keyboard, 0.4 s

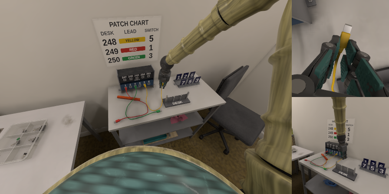R 136 526 622, 3 97 24, 96 4 -27, 13. Camera 610, 0 73 68, 100 0 0

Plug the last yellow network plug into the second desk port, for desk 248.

> a46 r57 s18 i11 q10 j2 x13
